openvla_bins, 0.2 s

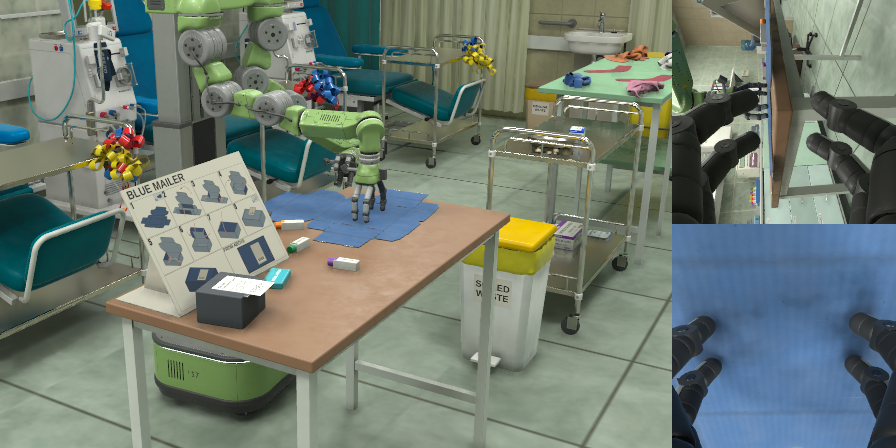R 98 -37 2534, 1 95 32, 43 -29 85, 98, tips 19 -58 146, 18 56 146, -18 58 146, -18 -61 146. L 19 -166 2963, -18 42 -89, 2 91 42, 38, tips 18 27 146, 18 -27 146, -18 -27 146, -18 27 146. Base. Camera 794, 0 -95 -32

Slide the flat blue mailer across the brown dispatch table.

124 123 143 128 128 128 201 128 128 128 128 128 128 128 128 128 128 128 128 128 128 128 128 128 128 77 128 128 128 128 128 128 128 128 128 128 128 128 128 128 128
